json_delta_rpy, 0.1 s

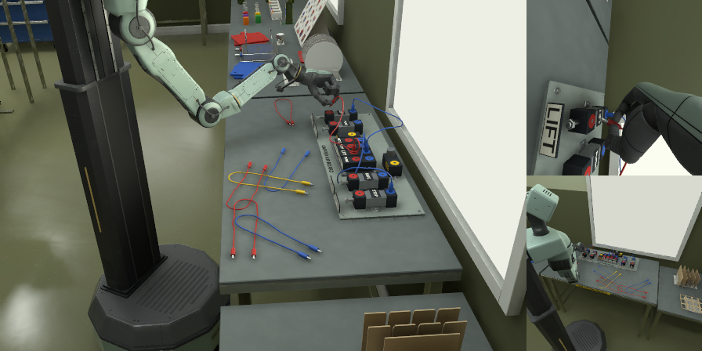R 544 547 94, 73 -20 -65, 32 94 7, 0, tips 23 42 128, 25 66 131, 8 54 75, -13 52 68. Base. Camera 1178 -1266 906, -40 76 -51, 89 45 -4

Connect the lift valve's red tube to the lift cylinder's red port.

{"arm": {"position": {"x": -0.3, "y": 0.0, "z": -0.4}, "thumb": {"thumb_x": -0.1, "thumb_y": -2.5, "thumb_z": 1.5}, "index": {"index_x": -0.5, "index_y": 2.0, "index_z": 1.0}, "middle": {"middle_x": 0.0, "middle_y": -0.6, "middle_z": -1.4}}}
